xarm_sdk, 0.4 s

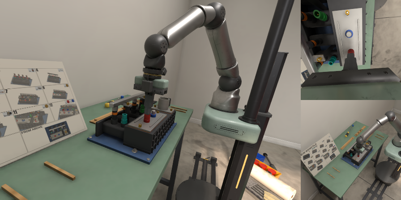R 326 487 134, 1 1 -100, -100 0 -1, 0. Base. Camera 136 960 311, 35 -90 -26, -91 -39 12
arm.set_servo_cartesian([326.1, 487.1, 134.1, -179.5, 0.4, -90.1])
arm.set_gripper_position(0)
base.move(0.0, 0.0, 0.0)

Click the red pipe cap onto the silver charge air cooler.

arm.set_servo_cartesian([326.2, 487.1, 144.2, -179.9, 0.1, -90.1])
